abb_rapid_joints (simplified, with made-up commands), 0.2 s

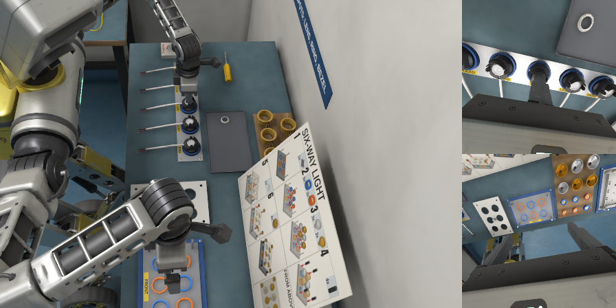R joints 14 111 9 114 -61 102 -153, 300 -390 311, 0 0 -100, 0 -100 0, 110. L joints 92 57 -109 121 81 -74 65, 363 218 49, 0 0 -100, -1 -100 0, 0. Torso joints 335. Base. Camera 318 -680 1081, 12 55 -83, 99 -11 7
T_ROB_R: MoveAbsJ [14.0,110.9,9.4,114.3,-61.0,102.1,-153.4], v10, fine, tool0;
T_ROB_R: g_MoveTo 110.0;
T_ROB_L: MoveAbsJ [91.7,56.9,-109.2,121.1,81.2,-74.3,64.8], v10, fine, tool0;
T_ROB_L: g_MoveTo 0.0;
Set_torso [335.1];
Set_base [0.0,0.0,0.0];

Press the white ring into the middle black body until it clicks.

T_ROB_R: MoveAbsJ [13.9,111.0,9.4,114.3,-60.9,102.1,-153.4], v10, fine, tool0;
T_ROB_L: MoveAbsJ [91.8,57.0,-109.2,121.1,81.1,-74.4,64.8], v10, fine, tool0;
